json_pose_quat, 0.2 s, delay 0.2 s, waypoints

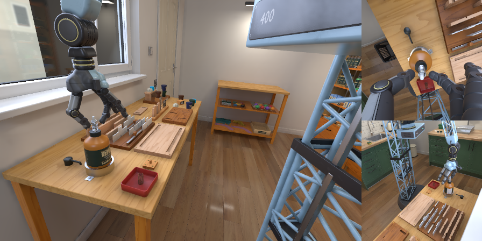R 570 -342 211, -3 -3 -100, -64 -76 5, 33, tips 0 -29 176, 30 107 170, 0 27 178, -30 105 171. Camera 319 220 454, -9 -92 -38, -100 7 7
{"arm": {"position": [0.570, -0.342, 0.211], "rotation": [0.021, 0.939, -0.343, -0.009], "gripper": 0.033, "thumb": [0.000, -0.029, 0.176], "index": [0.030, 0.107, 0.170], "middle": [0.000, 0.027, 0.178], "ring": [-0.030, 0.105, 0.171]}}

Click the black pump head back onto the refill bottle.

{"arm": {"position": [0.592, -0.346, 0.241], "rotation": [0.022, 0.937, -0.349, -0.010], "gripper": 0.048, "thumb": [0.000, -0.037, 0.176], "index": [0.030, 0.124, 0.158], "middle": [0.000, 0.035, 0.178], "ring": [-0.030, 0.124, 0.158]}}
